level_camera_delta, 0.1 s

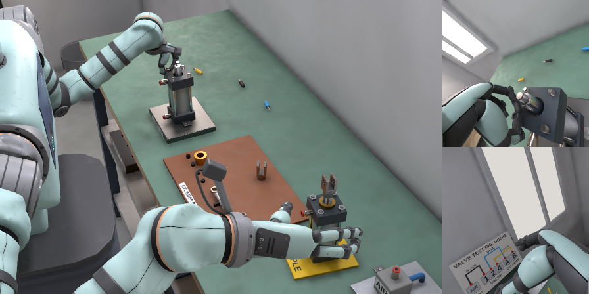R 113 576 564, 56 39 73, 80 -4 -59, 81, tips 13 -10 103, 18 89 104, 3 90 105. L -172 901 1474, 0 100 0, -19 0 -98, 0, tips 10 -29 91, 21 -44 92, 5 -38 58. Base. Camera 1066, -2 62 78, 100 3 0

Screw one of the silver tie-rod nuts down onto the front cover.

R500500501500500500500 L499499502500500500502t495503500i503495501m500500499 B500500500
